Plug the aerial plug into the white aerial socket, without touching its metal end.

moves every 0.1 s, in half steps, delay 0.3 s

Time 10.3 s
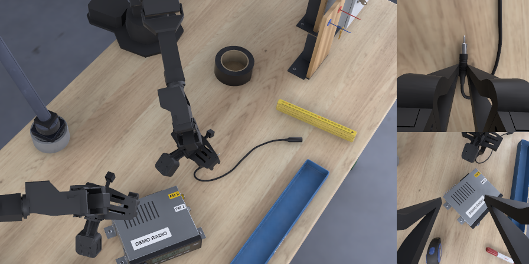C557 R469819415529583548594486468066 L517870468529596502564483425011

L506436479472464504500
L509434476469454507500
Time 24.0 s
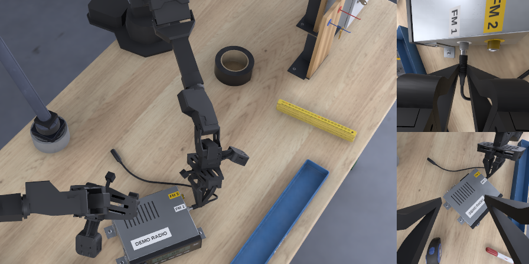C557 R469819415529583548594486468066 L514861433495584445463549579011

hold
L473468482493506502500
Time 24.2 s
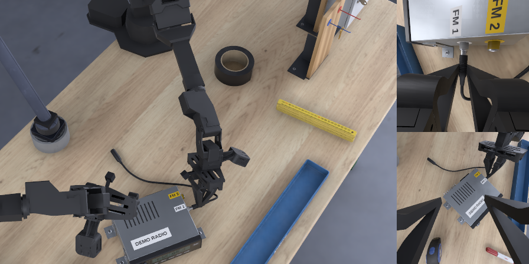C557 R469819415529583548594486468066 L514861433495585447462547580011

L430470475492512503500
L392470469493518507500
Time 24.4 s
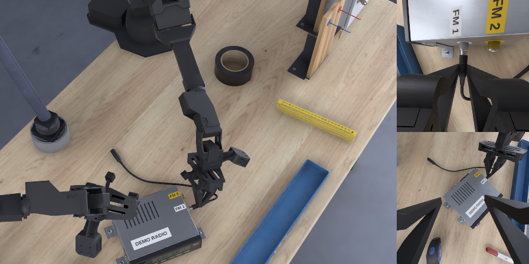C557 R469819415529583548594486468066 L514861433495585447462547580011

L358470464496522507500
L340468462500526511500
L331468461506526514500
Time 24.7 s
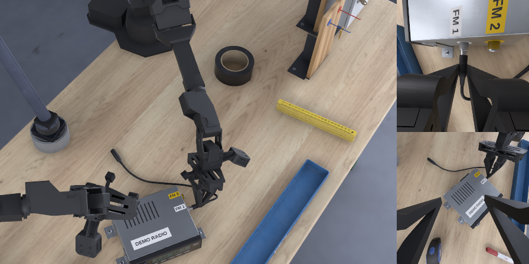C557 R469819415529583548594486468066 L514861433494585447462547580011

L326468460509528517500
L326468460510528515500
